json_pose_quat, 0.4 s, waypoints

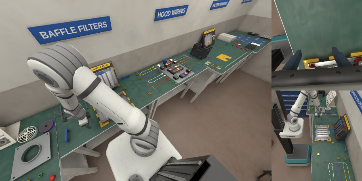R 404 264 77, 1 -1 -100, 100 -8 1, 79. Base. Camera -13 107 769, 53 -36 -77, -56 -83 0
{"arm": {"position": [0.404, 0.264, 0.077], "rotation": [0.007, 0.735, 0.678, 0.002], "gripper": 0.079}, "base": [0.000, 0.000, 0.000]}

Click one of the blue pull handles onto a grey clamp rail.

{"arm": {"position": [0.427, 0.430, 0.080], "rotation": [-0.001, 0.752, 0.659, -0.004], "gripper": 0.108}}
